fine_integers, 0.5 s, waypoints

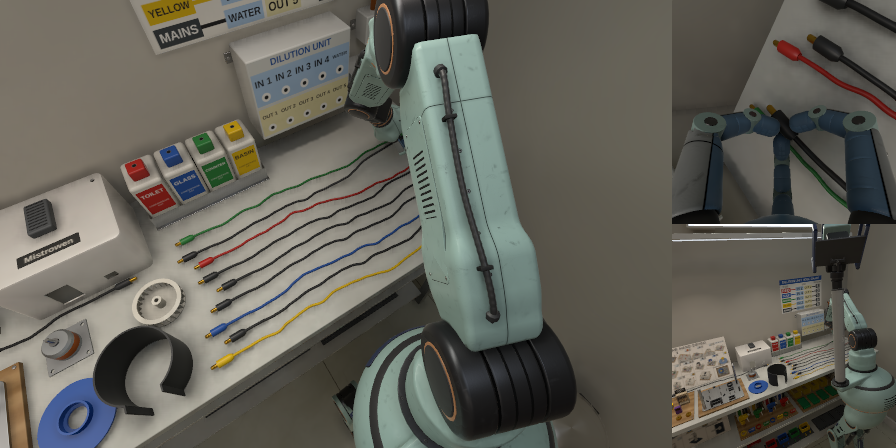R 515 -351 49, 3 -62 -79, -3 79 -62, 13, tips 0 -13 129, 15 6 131, -13 5 131. Base. Head -32 58. Camera 30 174 695, 45 -28 -85, -53 -85 0
51533,-35108,4864,-614,29563,-10207,1304,0,-1342,12924,1489,644,13138,-1310,469,13141,0,0,0,-5568,10113

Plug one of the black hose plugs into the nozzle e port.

52455,-39138,15148,-4743,27023,-9625,50,0,-1528,12999,787,536,12735,-513,470,12740,-17,18,-1,-5564,10108
